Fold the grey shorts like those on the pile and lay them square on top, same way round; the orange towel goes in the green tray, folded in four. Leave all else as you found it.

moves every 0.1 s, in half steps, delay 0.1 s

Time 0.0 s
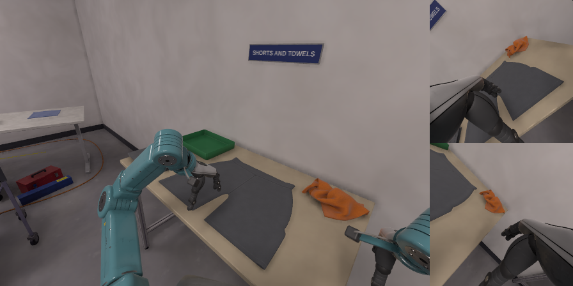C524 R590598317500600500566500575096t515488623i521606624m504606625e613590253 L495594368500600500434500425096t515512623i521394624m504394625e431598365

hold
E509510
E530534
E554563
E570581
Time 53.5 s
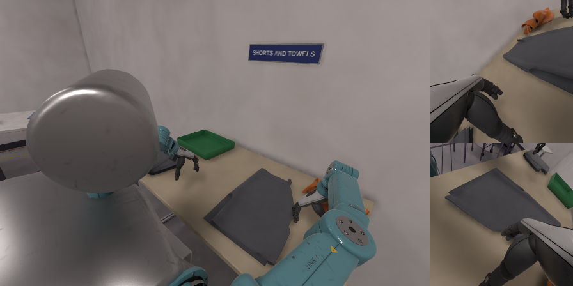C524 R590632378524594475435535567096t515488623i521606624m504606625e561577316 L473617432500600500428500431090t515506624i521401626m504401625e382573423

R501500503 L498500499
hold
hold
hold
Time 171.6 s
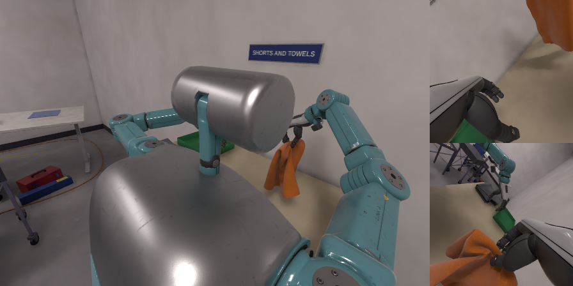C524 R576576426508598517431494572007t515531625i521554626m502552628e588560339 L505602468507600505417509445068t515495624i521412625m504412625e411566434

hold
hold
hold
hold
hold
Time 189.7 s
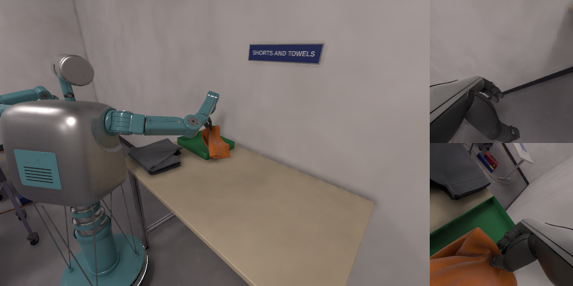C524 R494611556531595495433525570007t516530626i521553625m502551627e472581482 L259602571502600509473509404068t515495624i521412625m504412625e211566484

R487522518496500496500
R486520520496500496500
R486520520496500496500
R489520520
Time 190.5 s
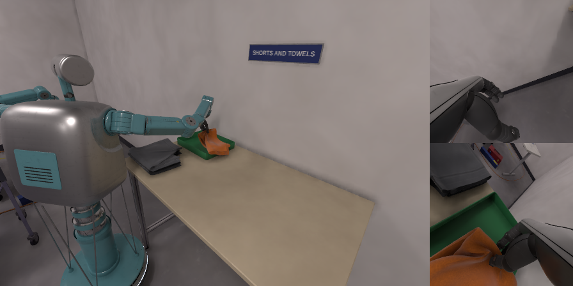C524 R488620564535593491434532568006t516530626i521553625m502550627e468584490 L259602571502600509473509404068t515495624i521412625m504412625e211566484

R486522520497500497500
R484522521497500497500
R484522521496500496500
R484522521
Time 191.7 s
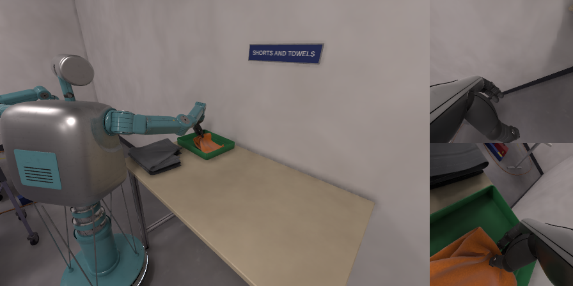C524 R479634577541590485436540566006t516530626i521552625m502550627e457587503 L259602571502600509473509404068t515495624i521412625m504412625e211566484

R487518516497500497500
R489516514
R489516514499500499500
R490516510499500499500
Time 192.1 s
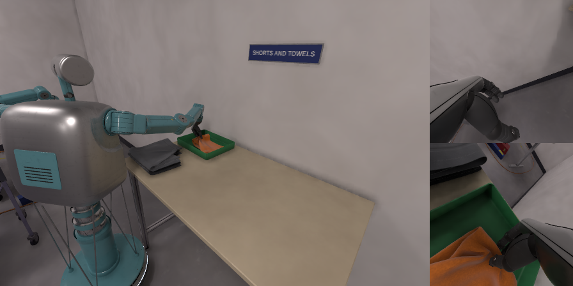C524 R476638580542589484437541566006t516530626i521552625m502550627e453587507 L259602571502600509473509404068t515495624i521412625m504412625e211566484

R494508506
R497502503
R499500501
hold
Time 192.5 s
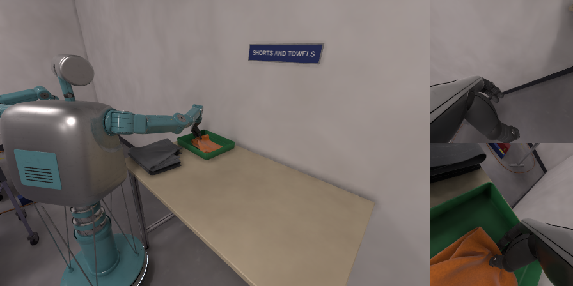C524 R475640581542589484437542565006t516530626i521552625m502550627e451587508 L259602571502600509473509404068t515495624i521412625m504412625e211566484

hold
hold
R497506503497500497500
R494512506496500496500
R493510507496500496500
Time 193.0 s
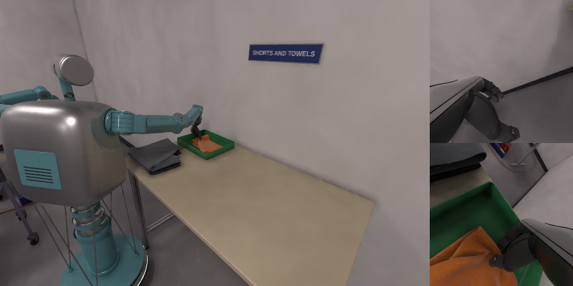C524 R475641581543589483437543565006t516530626i521552625m502550627e450586509 L259602571502600509473509404068t515495624i521412625m504412625e211566484

R496506504
Rt502530489i499487494m502492494
R503500497t500519495i499495498m502499497
R504496496501500501500t499504498i500507500m501512500
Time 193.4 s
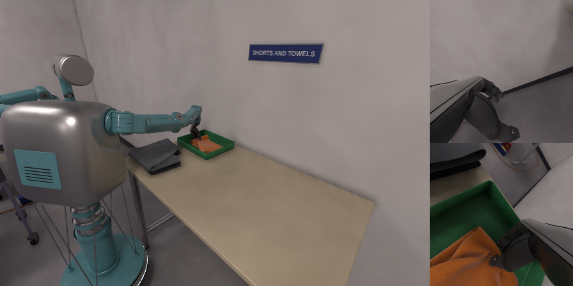C524 R474642582544588482438545564007t517530626i522553625m503551627e448586511 L259602571502600509473509404068t515495624i521412625m504412625e211566484

R504494496503500503500t498509499i499502500m501504499
R504494496503500503500t498503498i500505499m501507498
R504492496503500503500t499505499i499501499m501502498
R504490496503500503500t499498498i499507498m501508498
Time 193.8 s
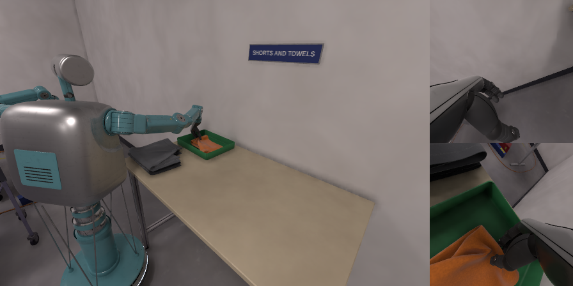C524 R475641581543589483437543565013t516532625i521561626m504560626e450587509 L259602571502600509473509404068t515495624i521412625m504412625e211566484

R501488496503500503500t499501499i500502499m501503499
R500484497504500504500t499494499i500507499m501508499
R501482496504500504500t499495499m500503500
R503478494506500506500t500488499i500509500m499507501
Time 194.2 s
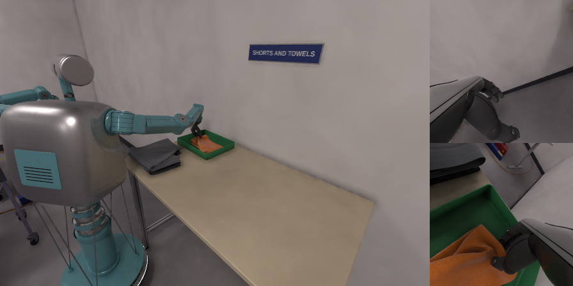C524 R475638580541590486436539566022t515530624i521567625m505567624e453587507 L259602571502600509473509404068t515495624i521412625m504412625e211566484

R501472493507500507500t500494500i500503501m499502501
R503462486510502510500t501491501i500506501m499506501
R503456483511500511500t501496501i500502500m500504500e534496463
R504454479511500511500t501492501i500508500m500509500
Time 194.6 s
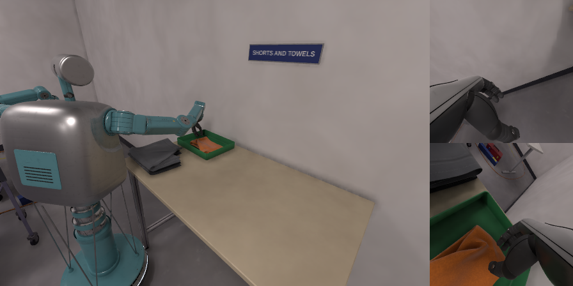C524 R475631578535593491434531569038t515521624i521573625m504573625e457587502 L259602571502600509473509404068t515495624i521412625m504412625e211566484

R503456477511500511500t500498500i500501500m500502500
R504460473511500511500t500494500i500506500m500506500
R506466469510500510500t500493500i500507500m500507500
R506468466507500507500i500507500m500507500
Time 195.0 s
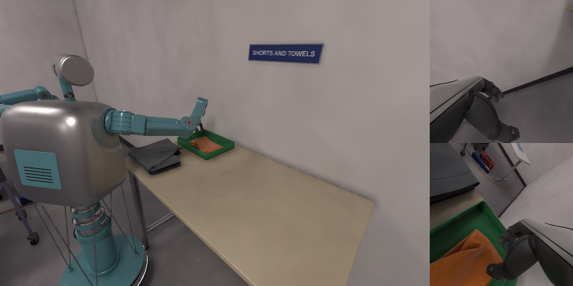C524 R476622573528596500432520571049t515515624i521579625m504579625e464587494 L259602571502600509473509404068t515495624i521412625m504412625e211566484

R506470460506500508500
R508472455506500508500
R510474450507500507500
R508476446507500507500
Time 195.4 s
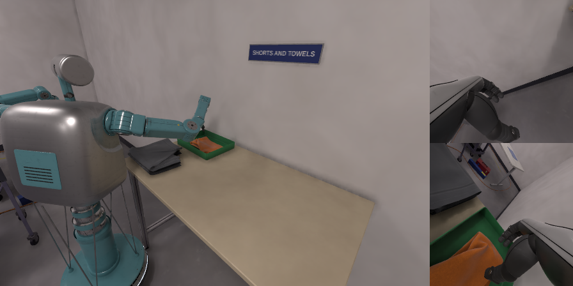C524 R477615565523597505431512572059t515510624i521584625m504584625e470587484 L259602571502600509473509404068t515495624i521412625m504412625e211566484

R510478442506500508500
R513480439506500508500
R513482436506500506500
R513484434506500506500
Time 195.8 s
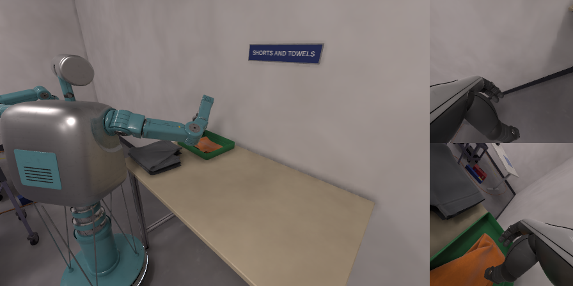C524 R480610552518598510431505572060t515510624i521584625m504584625e475585469 L259602571502600509473509404068t515495624i521412625m504412625e211566484

R513486436504500507500
R507490462503500506500
R501496487
hold
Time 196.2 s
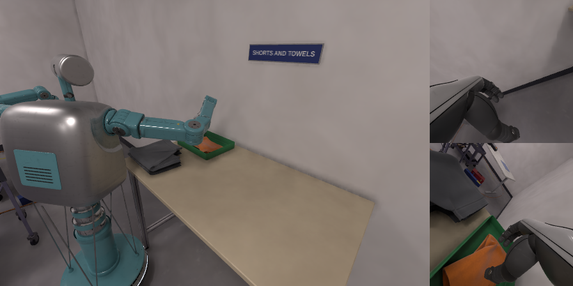C524 R481608542514598513431500572060t515510624i521584625m504584625e479577454 L259602570502600509473509404068t515495624i521412625m504412625e211566484

hold
R504500499500508500500
R510502499500518500500i500499500m500499500
R510502499500522500500
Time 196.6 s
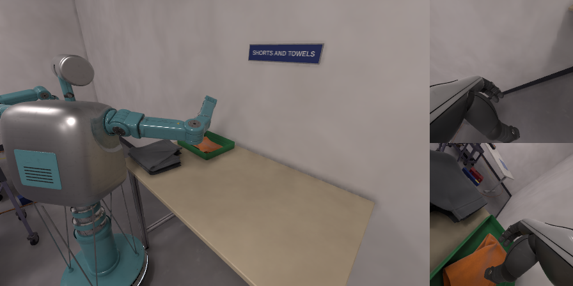C524 R482608542515598512434500575060t515510624i521584625m504584625e479576453 L259602571502600509473509404068t515495624i521412625m504412625e211566484

R510502499500524500500t500501500
R513504499500526500500
R513506499500528500500e497436480 Le500500500
R513506499501528501500i500499500m500499500e496444484
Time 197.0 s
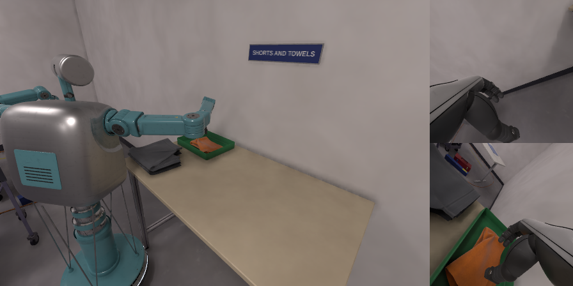C524 R485609541517598509449501586058t515510624i521583625m504584625e480567448 L259602571502600509473509404068t515495624i521412625m504412625e211566484

R514506500501530501500
R514508500500532500500t500504500i500497500m500498500
R514510500500532500500t500502500i500499500
R516512499501534501500t500503500i500498500
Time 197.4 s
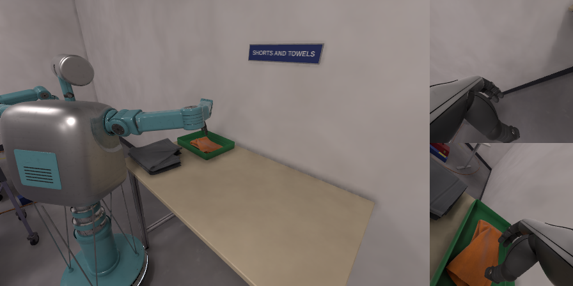C524 R488610541518598505471500596055t515512625i521582625m504582625e479557446 L259602571502600509473509404068t515495624i521412625m504412625e211566484

R516512499501534501500t500501500
R516514499500534500500t499500500i501500500
R516516501500536500500t500501500i500499500
R516516501500536500500t500500499m500499500
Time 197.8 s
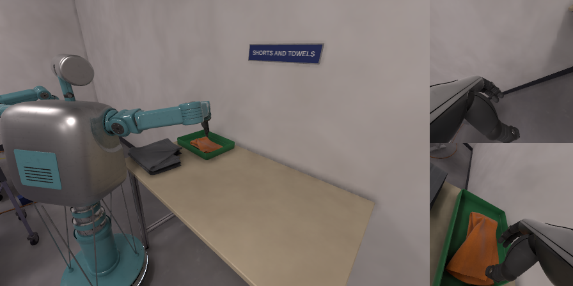C524 R491613540518598501496500600053t515513625i521581625m504582625e478553446 L259602571502600509473509404068t515495624i521412625m504412625e211566484

R514518500500536500500t501500500
R516518499500536500500t500501500m500498500e501502513
R516518501501536501500m500499500e501504513
R516520501501536501500m500499500
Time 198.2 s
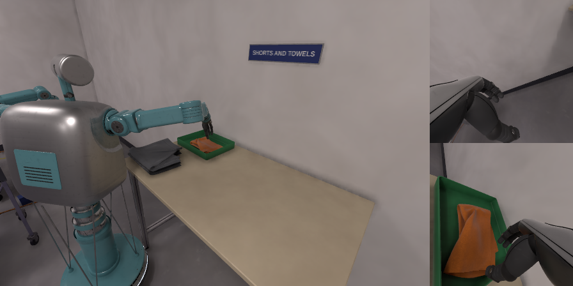C524 R494617540518598496523500597052t515514624i521580625m504580625e478552448 L259602571502600509473509404068t515495624i521412625m504412625e211566484

R514520500500536500500
R514518500500534500500t500504500i500497500m500498500
R514520500500534500500t500501500i500498500
R514522503500532500500t500503500i500498500
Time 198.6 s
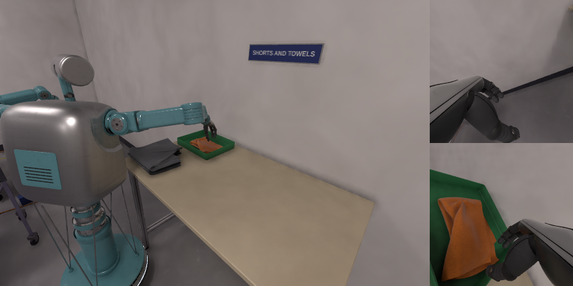C524 R497621540515599492548500588048t515516624i521579625m504579625e479555451 L259602571502600509473509404068t515495624i521412625m504412625e211566484

R513524504500530500500t499500500m500499500
R513526501500530500500t499500500m500499500
R511526500500528500500t500500499
R510526501500526500500t501500500i500499500m500499500
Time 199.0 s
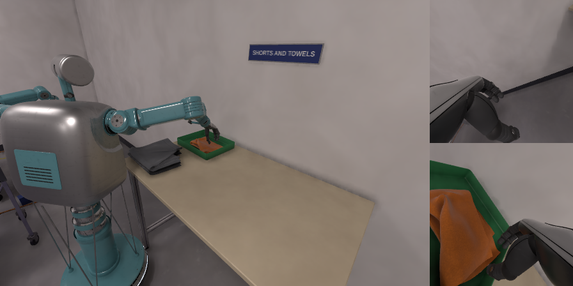C524 R500627541513598488567500575046t515516624i521578625m504578625e478551459 L259602571502600509473509404068t515495624i521412625m504412625e211566484

R508524503500526500500
R508524503500524500500t500504500i500497500m500498500
R507522501500520500500t500501500i500499500m500499500
R506512500501512499500
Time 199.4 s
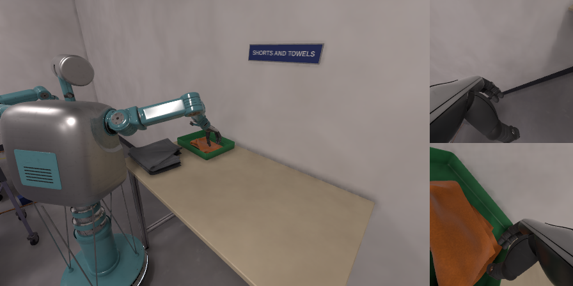C524 R502632541510598486579500561043t515518624i521576625m504576625e476549467 L259602571502600509473509404068t515495624i521412625m504412625e211566484

hold
R500500500500500500500
hold
hold
hold
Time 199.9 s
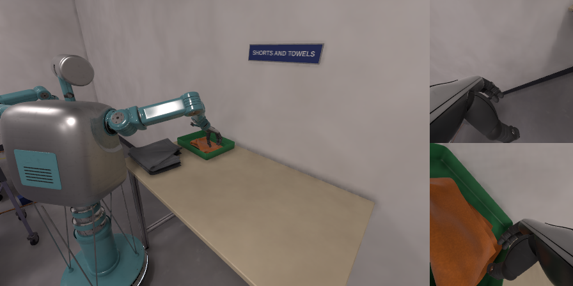C524 R502633541510599486581500558043t515518624i521576625m504576625e476549469 L259602571502600509473509404068t515495624i521412625m504412625e211566484

R501504499
R501510499
R500512500
R500510500
R500512497
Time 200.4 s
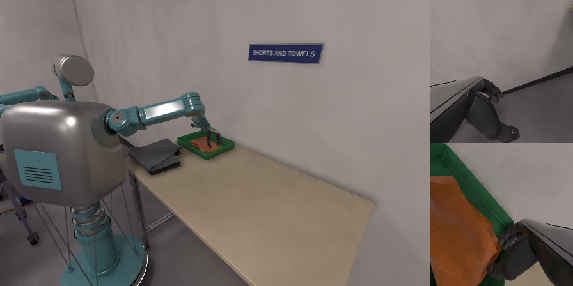C524 R502635541510599486581500558043t515518624i521576625m504576625e476550470 L259602571502600509473509404068t515495624i521412625m504412625e211566484

R500512497
R500512500
R500512500
R500512500
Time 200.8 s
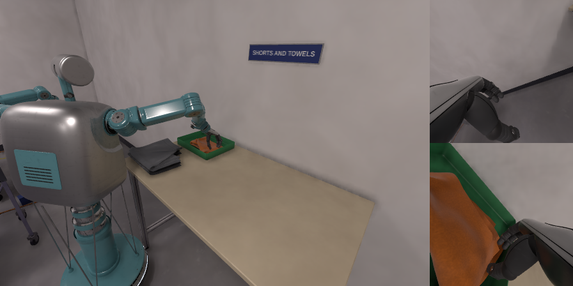C524 R503637541510599486581500558043t515518624i521576625m504576625e476551470 L259602571502600509473509404068t515495624i521412625m504412625e211566484

R500510500
R500510500
R500512500
R500512500
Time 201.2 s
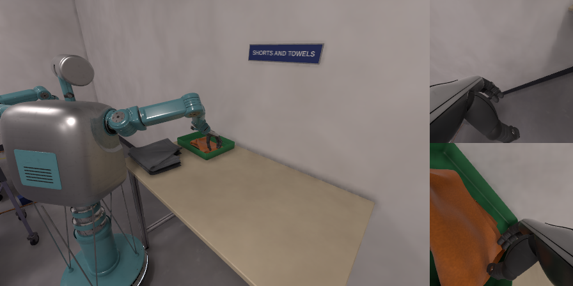C524 R503640541510598486581500558043t515518624i521576625m504576625e475552471 L259602571502600509473509404068t515495624i521412625m504412625e211566484

R500512500
R500512497
R501508499
hold
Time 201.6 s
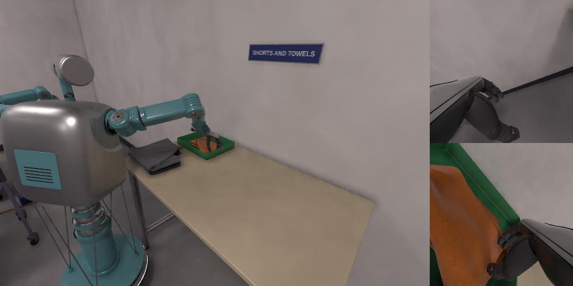C524 R502642541510598486581500558043t515518624i521576625m504576625e475552473 L259602571502600509473509404068t515495624i521412625m504412625e211566484

R500502500
hold
Ri501500500
Rt500499501
R501504499
hold
R500504500
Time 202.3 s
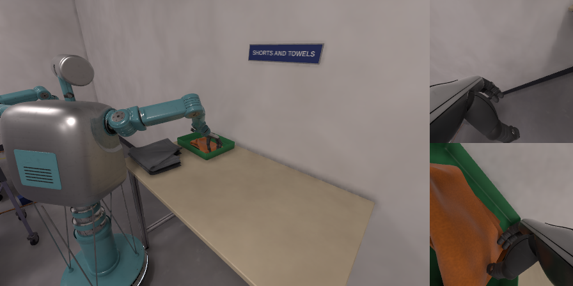C524 R503643540510599486581500558044t515517625i522576625m504576625e475553473 L259602571502600509473509404068t515495624i521412625m504412625e211566484

Rt499499500
R501506499
Rt499499499i499501500
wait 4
R500506497t501500500
hold
hold
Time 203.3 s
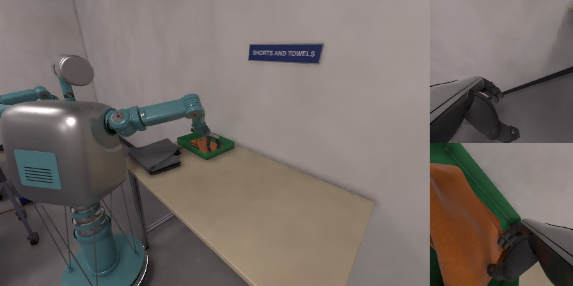C524 R503643541510599486581499559044t515517624i521576625m504576625e475553473 L259602571502600509473509404068t515495624i521412625m504412625e211566484

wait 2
Rt501500501
Ri501501501
hold
R501506499
hold
R501506499i500501500
R503506497
R504506496
R506504494
R506504494i500501500
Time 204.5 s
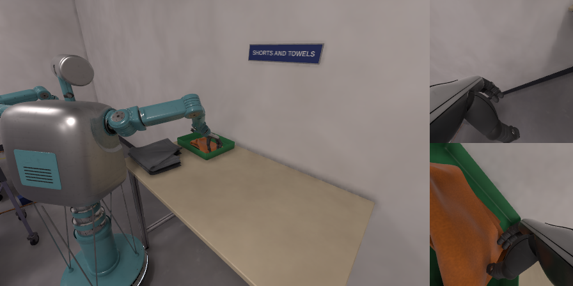C524 R503643540510599487581499559044t516517625i521576626m504576625e475553473 L259602571502600509473509404068t515495624i521412625m504412625e211566484

R504506493i500501499
R506504494t499500499
R504504496
Ri499501500
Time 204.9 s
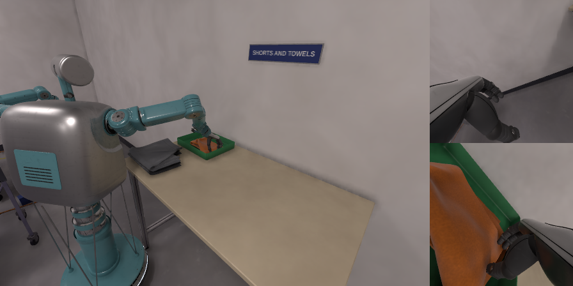C524 R504643540510599486581500559044t516517625i522576625m504576625e476553472 L259602571502600509473509404068t515495624i521412625m504412625e211566484

hold
R501506499
Ri500501501
hold
R500504497
Rt500500501
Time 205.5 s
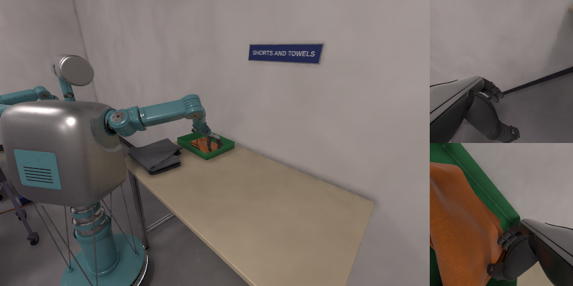C524 R504643539510599486581499559044t515517624i521576625m504576625e476553472 L259602571502600509473509404068t515495624i521412625m504412625e211566484

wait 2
Rt500501500i500499500m500499500
R503506500t501509498i500494499m500496499
R506506500t501519496i500487498m500493498
R504504501t502529492i500481496m500490497
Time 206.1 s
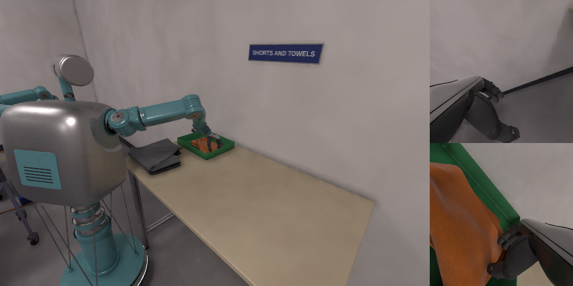C524 R504643539510599487581499558041t515519624i521575625m504575625e476553472 L259602571502600509473509404068t515495624i521412625m504412625e211566484

R504504501t502526492i499482496m500490498
Rt502519494i499486496m500491499
R501504501t501514495i499487496m500492499
R504504501t502514495i500486496m500494499
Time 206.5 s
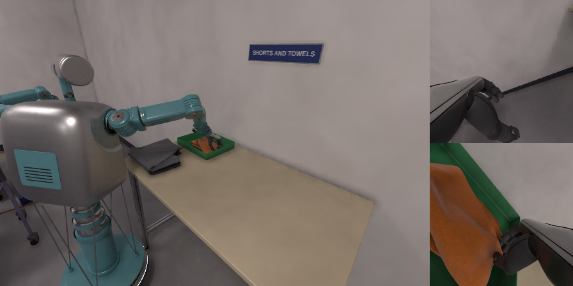C524 R505643540510599486581500558008t516540620i520563623m504564623e476553472 L259602571502600509473509404068t515495624i521412625m504412625e211566484

R506504503t502515494i500485496m500494499
Rt502516494i500485495m500495499
R504506501t502517493i500484495m500495499
R504506501t502518492i500483494m500494498
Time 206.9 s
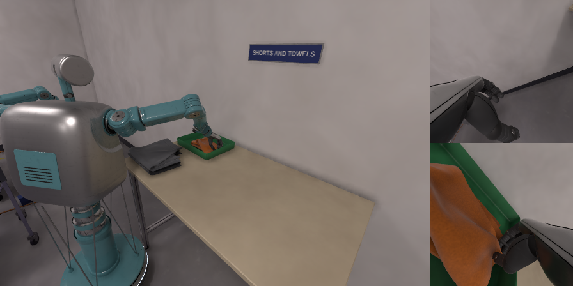C524 R506643540510599486581500558005t517540621i521561624m504559623e475553473 L259602571502600509473509404068t515495624i521412625m504412625e211566484

R504504501t502519492
Ri499483494
R501506501t501520492m501495499
R501506501i498482493
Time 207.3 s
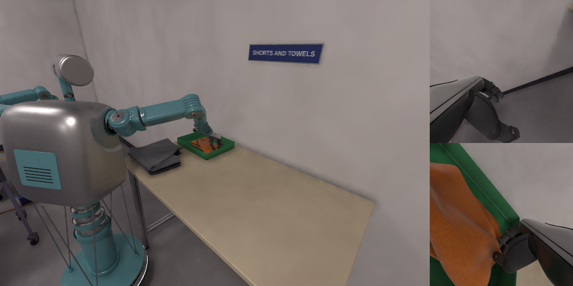C524 R506643541510598486581500558003t517540621i522560624m504557623e475553473 L259602571502600509473509404068t515495624i521412625m504412625e211566484

Rt501521491m501494498
R500504500i498481493
hold
Rm500494498
R501506499t502522490i500481492
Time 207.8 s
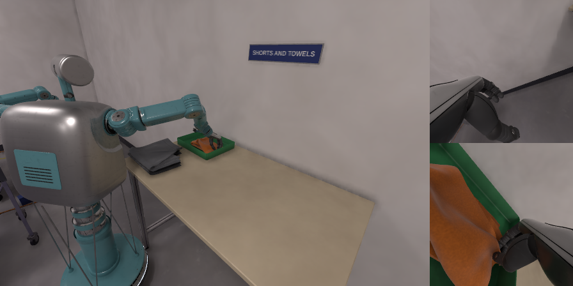C524 R506643541510599486581499558003t516540622i520560625m505556623e475553473 L259602571502600509473509404068t515495624i521412625m504412625e211566484

Ri500480492m500494498
Rt502523490
Rm500494497
hold
Rt501524489m500493497
hold
R499502501
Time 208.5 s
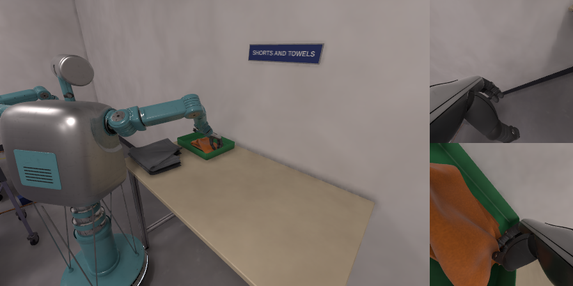C524 R506643541511598486581499558002t518540622i523559625m504555624e475553473 L259602571502600509473509404068t515495624i521412625m504412625e211566484

R500498503
R499492504499498501500i497480491
R499484504
R499478507500498500500
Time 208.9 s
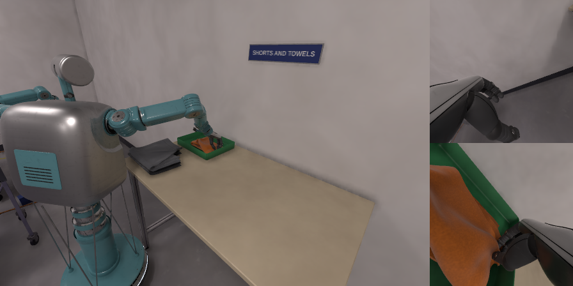C524 R506642541510598486581500559001t517541623i522560625m504554624e475553473 L259602571502600509473509404068t515495624i521412625m504412625e211566484

R500476506500496500500i498479491
R499474507
R499476504
R499478504500498500500
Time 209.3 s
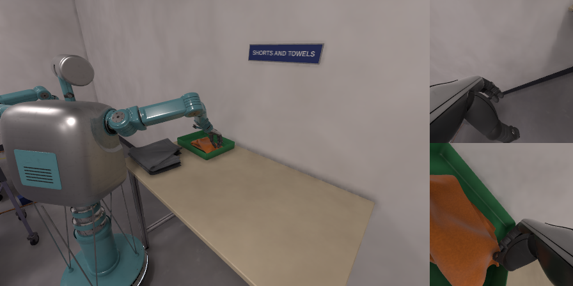C524 R506636543510598486580500560001t516541622i516559625m504554624e475551472 L259602571502600509473509404068t515495624i521412625m504412625e211566484

R499484504i504480492
R500490503
hold
Rt501524489
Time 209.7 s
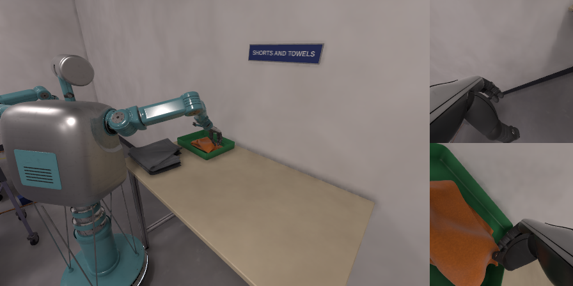C524 R506633543510598486579500561000t518541623i520559625m504553623e475550471 L259602571502600509473509404068t515495624i521412625m504412625e211566484

hold
Rm500495498
R500496503500498500500i500479491
R500492506501496501500
R501486510501496501500t500524488i498478491m501495498
R501484510501496501500i494479491
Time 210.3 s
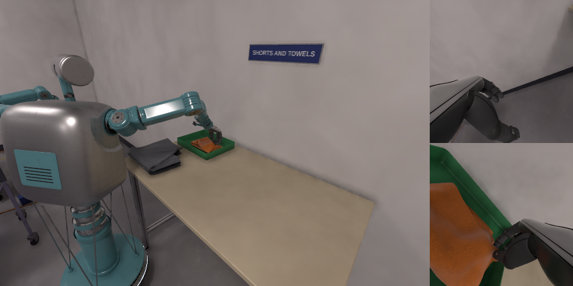C524 R506632544510599487578500562000t517545622i527558626m504549621e475550471 L259602571502600509473509404068t515495624i521412625m504412625e211566484

R501480513503494503500t503520490
R501480513503492503500i495479491
R501478516503492503500
R500478517503492503500t504521490i495478491m500497499
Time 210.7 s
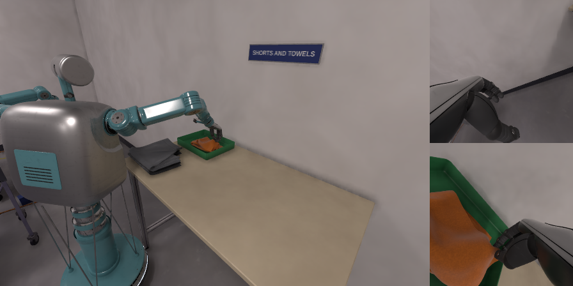C524 R506628547509599489575501566000t514546621i524559626m505549622e475549470 L259602571502600509473509404068t515495624i521412625m504412625e211566484

R499476518504492504500
R499476518506492503500t505521490
R499476518506492503500t505522489i499476489m500496498
R497476520504492504500
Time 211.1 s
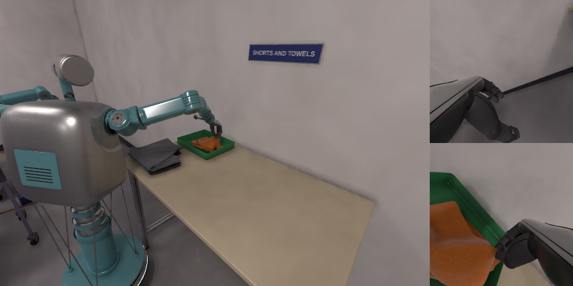C524 R506623551507599493571500570000t513546622i520559626m504549622e475548470 L259602571502600509473509404068t515495624i521412625m504412625e211566484

R496476521503492503500
R494478523503494503500
R494478523504494504500
R493480521504492504500
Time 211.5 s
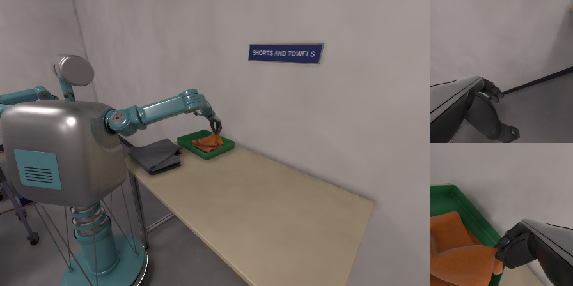C524 R505618556505600495567500574000t513546622i520559626m504549622e474547471 L259602571502600509473509404068t515495624i521412625m504412625e211566484

R493482518503494503500
R493482518503494503500
R493484518501494504500
R494486517501494504500
